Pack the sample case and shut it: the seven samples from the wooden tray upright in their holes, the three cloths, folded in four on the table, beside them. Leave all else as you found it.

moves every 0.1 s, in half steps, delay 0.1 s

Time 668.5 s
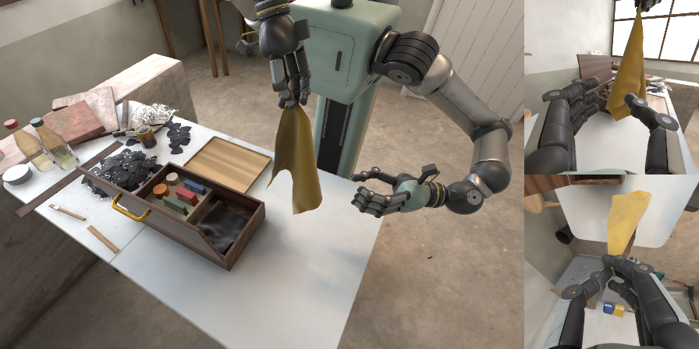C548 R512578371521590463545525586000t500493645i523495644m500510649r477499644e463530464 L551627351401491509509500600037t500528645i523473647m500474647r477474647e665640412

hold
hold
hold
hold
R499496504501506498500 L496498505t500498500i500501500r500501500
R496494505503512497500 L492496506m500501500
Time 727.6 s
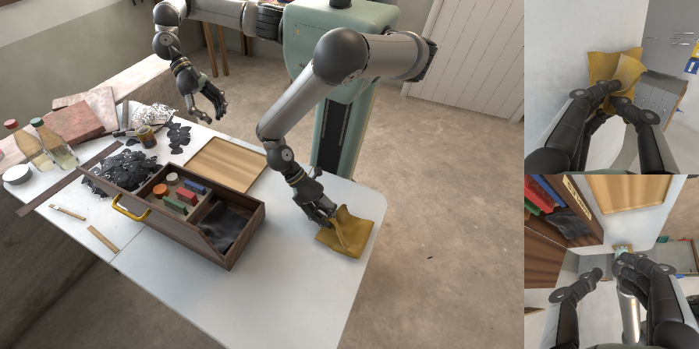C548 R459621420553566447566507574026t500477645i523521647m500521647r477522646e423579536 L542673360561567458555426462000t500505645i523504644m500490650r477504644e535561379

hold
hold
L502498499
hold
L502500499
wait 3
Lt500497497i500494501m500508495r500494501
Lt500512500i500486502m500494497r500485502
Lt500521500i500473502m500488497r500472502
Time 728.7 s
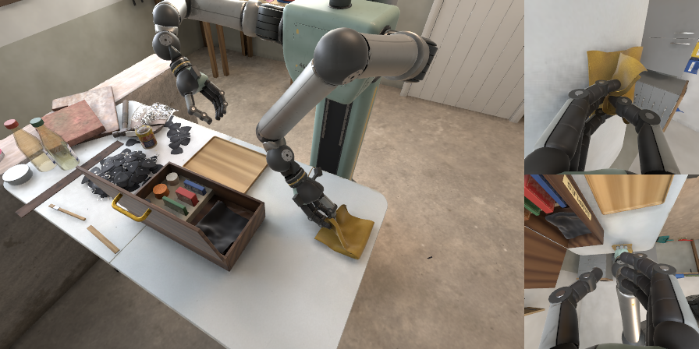C548 R459621420553566447566507574026t500477645i523521647m500521647r477522646e423579536 L542673360561567458555426462000t500505644i523502645m500489649r477502644e535561379

Lt500524501i500478501m500486498r500478502
Li500484501m500485500r500483501
Li500489500m500491500r500490500
hold
hold
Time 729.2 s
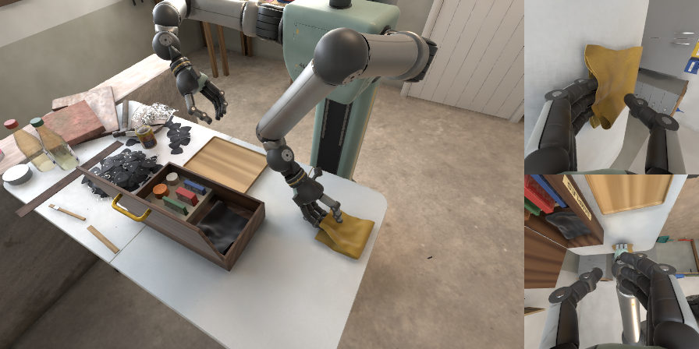C548 R459621420553566447566507574026t500477645i523521647m500521647r477522646e423579536 L542673360561567458555426462038t500529645i523475647m500473647r477475647e535561379

hold
Li500499500
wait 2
L504498499
Lm500499500
L505496497
L507494498
L507494498
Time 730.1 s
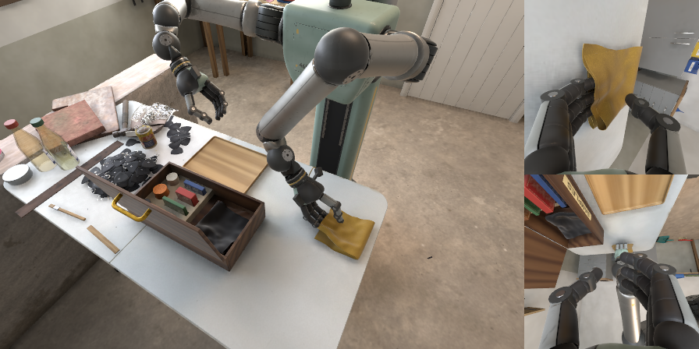C548 R459621420553566447566507574026t500477645i523521647m500521647r477522646e423579536 L543673360561567458555426462040t500530645i523473646m500472647r477472646e536560379

L507496498
L507496496
L506494495
L505494497
L507496498
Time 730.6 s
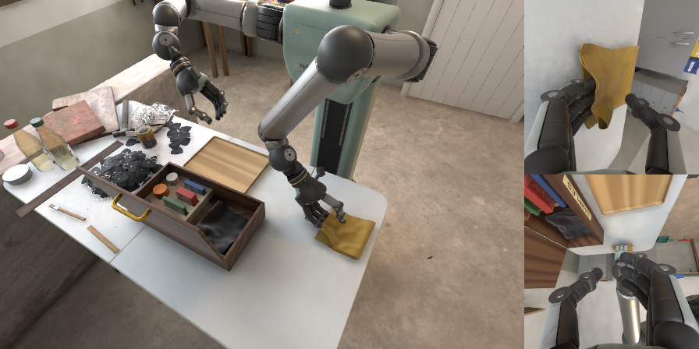C548 R459621420553566447566507574026t500477645i523521647m500521647r477522646e423579536 L544671359561567458555426462040t500530645i523472646m500472647r477472646e537559378

L507496498
L507496498
L504496499
hold
hold
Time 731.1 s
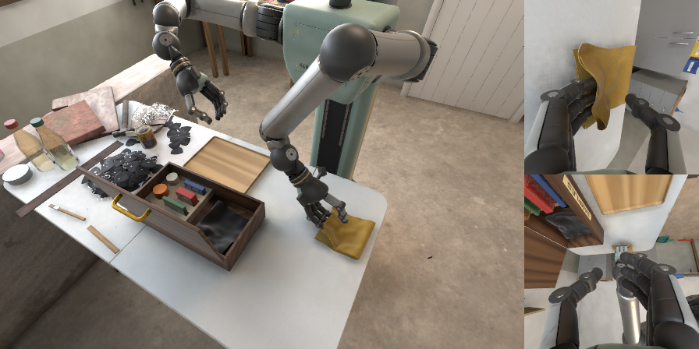C548 R459621420553566447566507574026t500477645i523521647m500521647r477522646e423579536 L545670358561567458555426462040t500530645i523472646m500472647r477472646e538558378

hold
Lt500503500i500496500m500497500r500496500
L502498501t500507500i500493500m500493500r500493500
L500496500t500510500i500490500m500490500r500490500e493496510
L499494502t500512500i500489500m500489500r500489500e491490516
L499492504t500512500i500488500m500488500r500488500e492492514
L499494504t500513500i500488500m500488500r500488500
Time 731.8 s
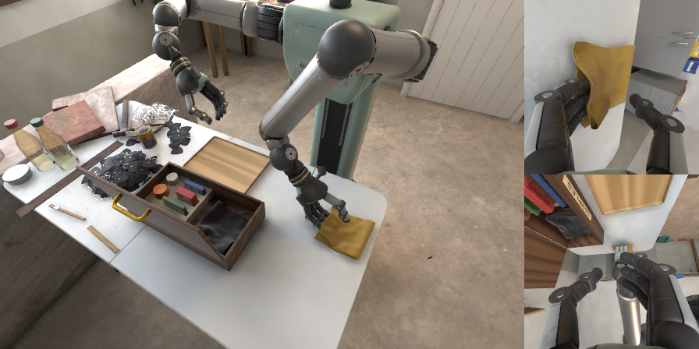C548 R459621420553566447566507574026t500477645i523521647m500521647r477522646e423579536 L544670358561567458555426462061t500540645i523462647m500461647r477462646e537556380

L497494503t500513500i500488500m500488500r500488500
L495496503t500510500i500491500m500491500r500491500
L497494503
L497494503
L497494503
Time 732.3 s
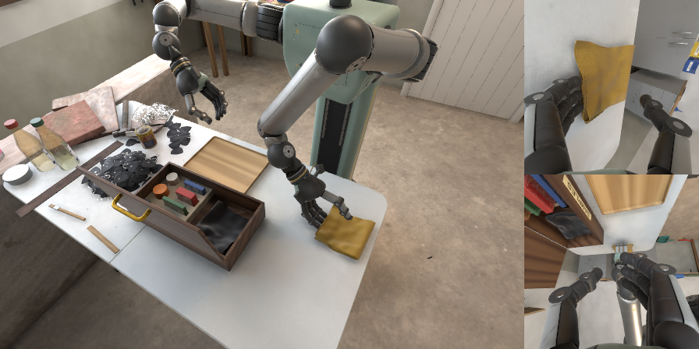C548 R459621420553566447566507574026t500477645i523521647m500521647r477522646e423579536 L543668359561567458555426462087t500553645i523448647m500448647r477448647e536556381

L495494503
L495494503
L497494503
L499494504
L499496504
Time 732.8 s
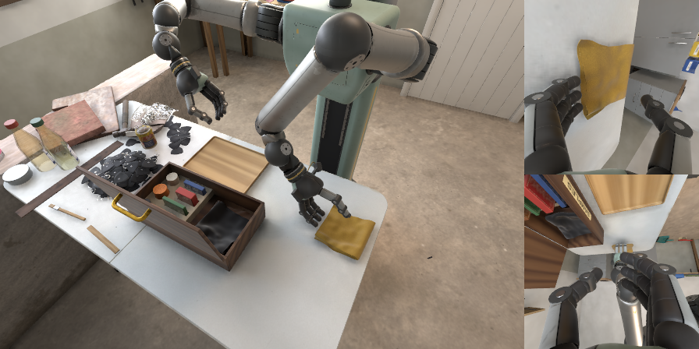C548 R459621420553566447566507574026t500477645i523521647m500521647r477522646e423579536 L541667360561567458556426462089t500554645i523448647m500447647r477448647e536555382

L499496502
L500494500
hold
hold
hold
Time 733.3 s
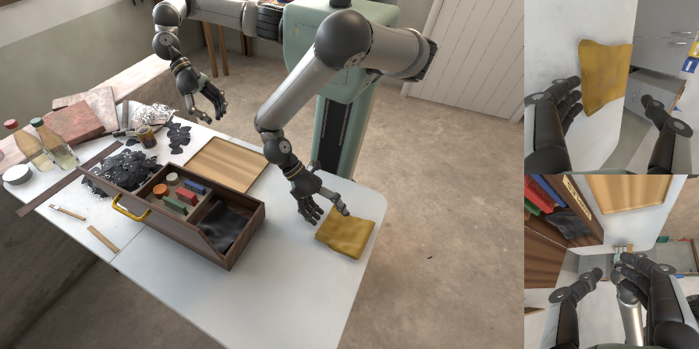C548 R459621420553566447566507574026t500477645i523521647m500521647r477522646e423579536 L541666360561567458556426462089t500554645i523448647m500447647r477448647e536554382

L504492499503500505500
L504482499507500511500
L507476498512500516500
L512476495515500521500
L516484490516500524500
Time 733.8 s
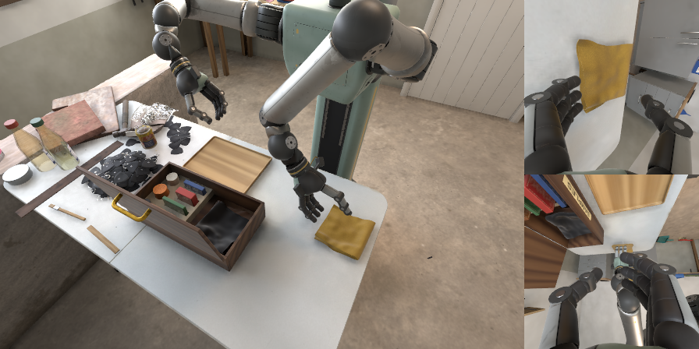C548 R459621420553566447566507574026t500477645i523521647m500521647r477522646e423579536 L541662360555575462562434458089t500554645i523448647m500447647r477448647e543549379

L521494487515498526500
L527498485518498524500
L535500481518500524500e616502441
L540502479516500524500e630520437
L542502477516498524500e636530445
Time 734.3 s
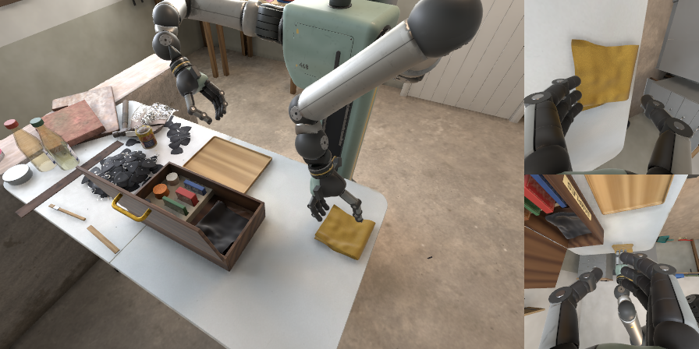C548 R459621420553566447566507574026t500477645i523521647m500521647r477522646e423579536 L548662356536590476575457450089t500554645i523448647m500447647r477448647e570543366

L538502478516498524500e634536457
L536504477514500523500e629544468
L534508479513500521500e610542481
L531512482511500518500e595544489
L528514483510500516500e586554491
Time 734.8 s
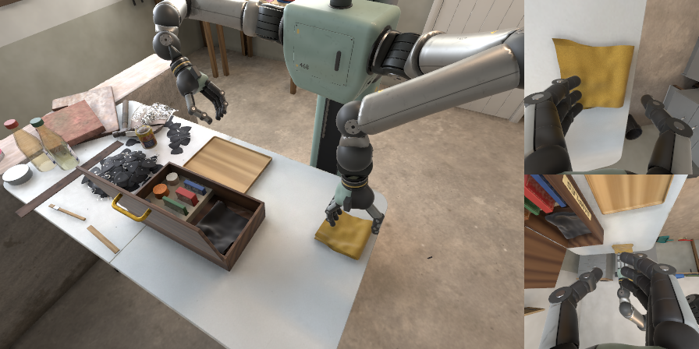C548 R460621420553566447566507574026t500477645i523521647m500521647r477522646e423579536 L557664351516598489582480446089t500554645i523448647m500447647r477448647e605553356

L528516483510502514500e583562494
L531520482510502514500e577560500
L528522483508500515500e571554507
L522518488507500512500e550540509
L515512492506500508500e534530506
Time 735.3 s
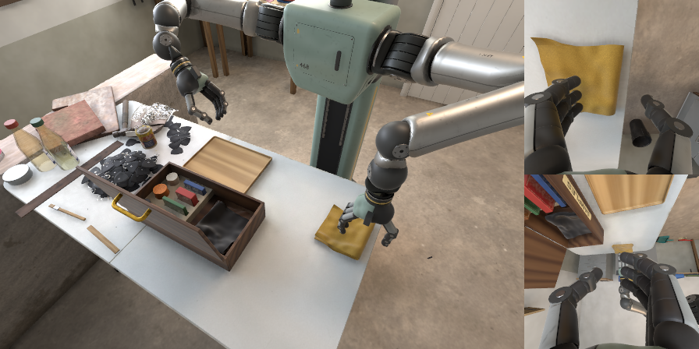C548 R460621420553567447566507574026t500477645i523521647m500521647r477522646e423579536 L564669346502600498583497445089t500554645i523448647m500447647r477448647e628568356

L507506496
L502502499
hold
hold
hold
hold
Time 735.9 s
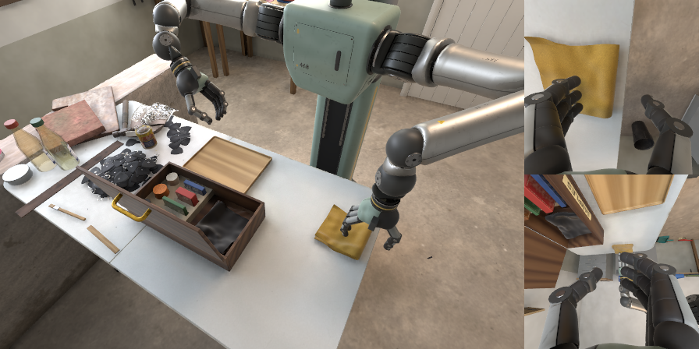C548 R460621420553567447566507574026t500477645i523521647m500521647r477522646e423579536 L565671345500600500583500444089t500554645i523448647m500447647r477448647e633572357

hold
L499498502
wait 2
L501498502
hold
L501502502
L501510502
L501516502500498500500e499516496
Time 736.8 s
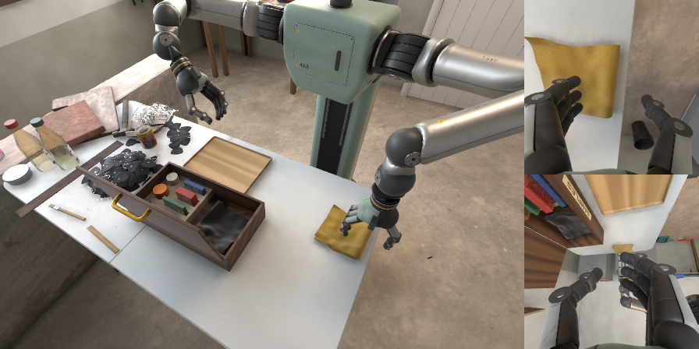C548 R460621420553567447566507574026t500477645i523521647m500521647r477522646e423579536 L565671346500600500583500444089t500554645i523448647m500447647r477448647e632572357

L501520502e497520495
Re501492498 L501520502e499518496
L501516502e499510496
L502514501e495504496
L502510501
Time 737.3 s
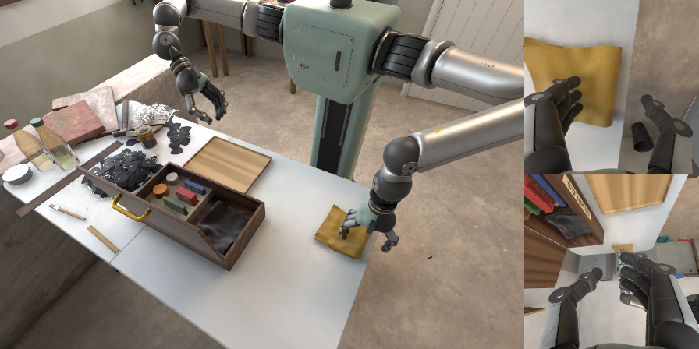C548 R460621420553566447566507574026t500477645i523521647m500521647r477522646e424578536 L565676346500600500584500445089t500554645i523448647m500447647r477448647e632576356

L501504502
hold
hold
L504500499i500499500
L507500498
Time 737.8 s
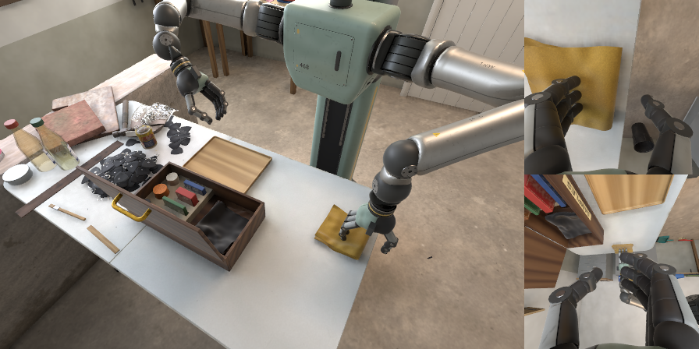C548 R460621420553567447566507574026t500477645i523521647m500521647r477522646e424578536 L565677346500600500584500445089t500554645i523447647m500447647r477448647e632576356

L512500495
L514500494500498500500
L516500494
L517500493i500501500m500501500
L515500492498498499500e511514503
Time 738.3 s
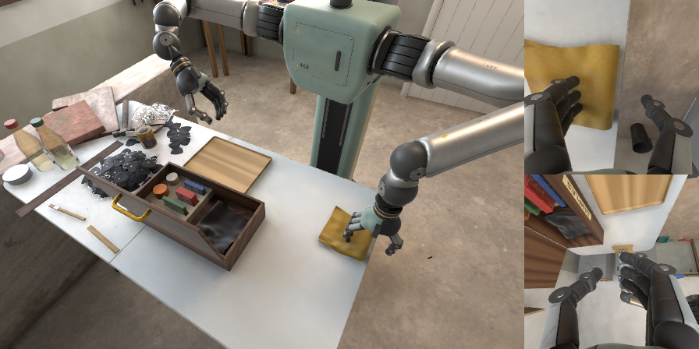C548 R460621420553567447566507574026t500477645i523521647m500521647r477522646e424578536 L568678344500600501584501446090t500554645i523446646m500446647r477447647e635577357

L515500492e511518503
L517500493e513514504
L519500491m500502500e509502505
L517500491500498500500e509502505
L517500493i500502501
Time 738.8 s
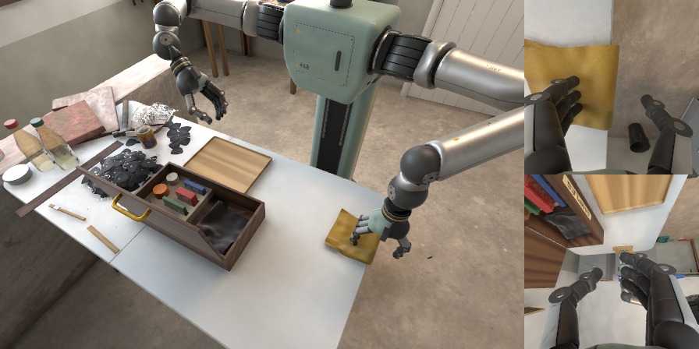C548 R460621420553567447566507574026t500477645i523521647m500521647r477522646e424578536 L573678342499600500585501447090t500554645i523446646m500447647r477447647e639580359

L516500494
L517500493498498499500
L514500494
L509500497
Li500503500m500501500
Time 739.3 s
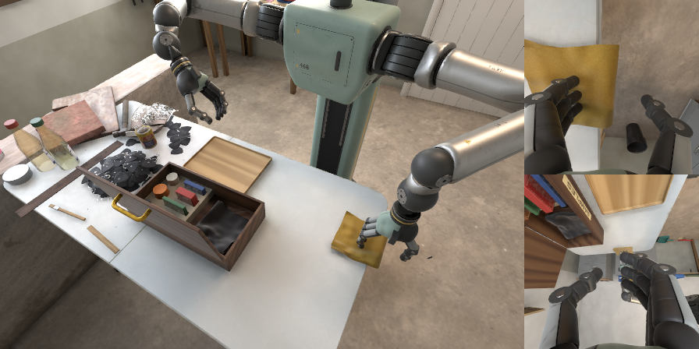C548 R460621420553567447566507574026t500477645i523521647m500521647r477522646e424578536 L577678340499600500585501448089t500554645i523446647m500447647r477447647e643582361

Lm500499500
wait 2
L502500501
L502498501t500498500i500503500m500502500r500502500
L502490501t500495500i500506500m500506500r500506500
L501480502500500500500t500492500i500509500m500509500r500509500
L503470503501498502500t500489500i500510500m500511500r500511500
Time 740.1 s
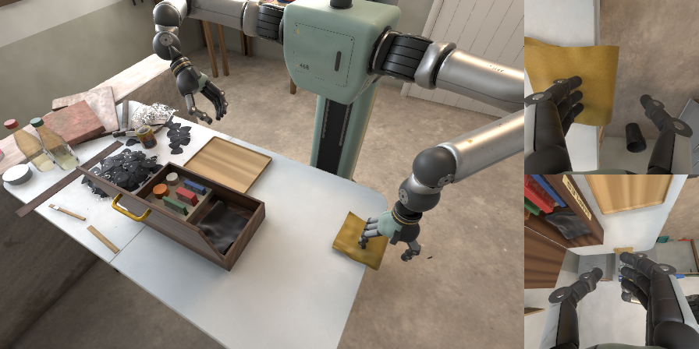C548 R460621420553567447566507574026t500477645i523521647m500521647r477522646e424578536 L577676340499600500585501448084t500552645i523451647m500450646r477450647e643582361

L504468501503498505500i500505500m500505500r500505500
L507478498507500511500t500493500i500505500m500505500r500505500
L507492496510500516500t500495500i500505500m500505500r500504500
L510500495511500520500t500503500i500503500m500503500r500503500
L512502495514500523500t500500499i500501500m500501500r500501500
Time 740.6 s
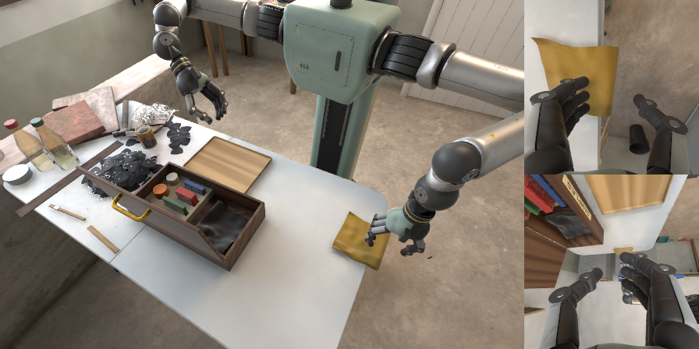C548 R460621420553567447566507574026t500477645i523521647m500521647r477522646e424578536 L578671339490599506585512449064t500542645i523460647m500460647r477460647e649584365

L512502495513500525500t500499500
L512504493513500525500t500494500i500503500m500503500r500502500
L512506495514500523500t500499500i500501500m500501500
L507506496514502523500t500498500i500501500m500501500r500501500
L507506498514500523500r500501500
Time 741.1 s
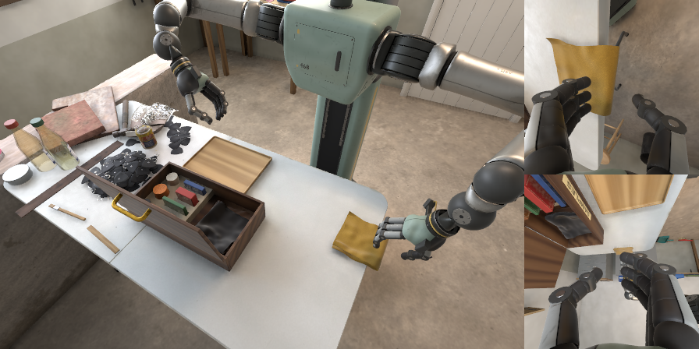C548 R460621420553567447566507574026t500477645i523521647m500521647r477522646e424578536 L580673338468593519580537453061t500540645i523462647m500462647r477462647e657591372

L504506499514500523500
L504508501516500524500
L502510501516500524500
L500510500513500525500
L502510501513500525500
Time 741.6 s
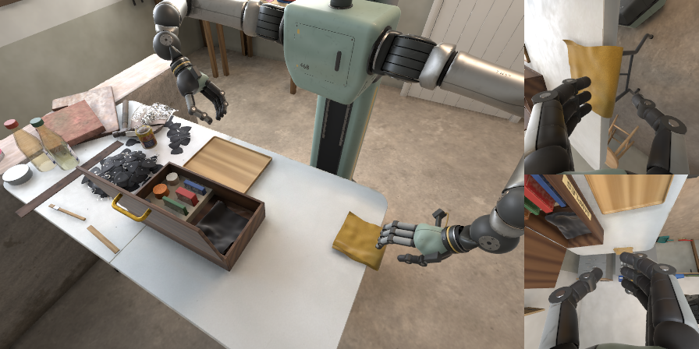C548 R460621420553567447566507574026t500477645i523521647m500521647r477522646e424578536 L581675337448580531569560459060t500540645i523462647m500462647r477462647e659594374

L504510501514500523500
L502510501514500523500
L501510502514500523500
L499510502513500525500
L499508502513500525500
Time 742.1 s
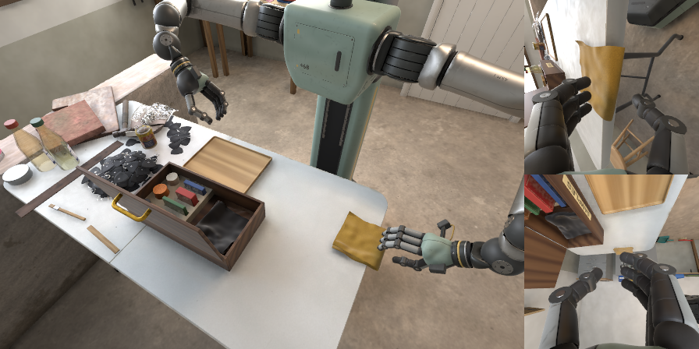C548 R460621420553567447566507574026t500477645i523521647m500521647r477522646e424578536 L581678338432562540553579469060t500540645i523462647m500462647r477462647e658594373

L501508502514500523500
L499506502514500523500e482514484
L497508503513500525500
L496510505515500527500
L498508506514500523500
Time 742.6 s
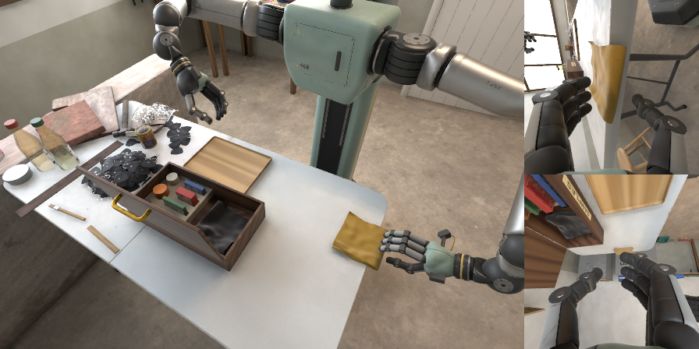C548 R460621420553567447566507574026t500477645i523521647m500521647r477522646e424578536 L580680338421539547534592480060t500540645i523462647m500462647r477462647e654596369

L497504503511500518500
L499502504509500513500
L501500504
hold
hold
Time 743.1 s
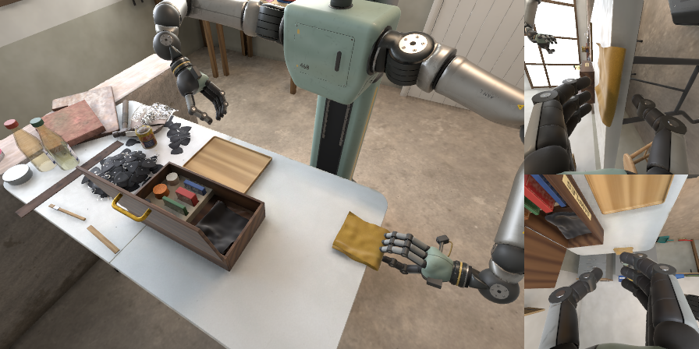C548 R460621420553567447566507574026t500477645i523521647m500521647r477522646e424578536 L579681338417526550522597487060t500540645i523462647m500462647r477462647e651601367

hold
L496498505
L491498510
L486496512
L483496514
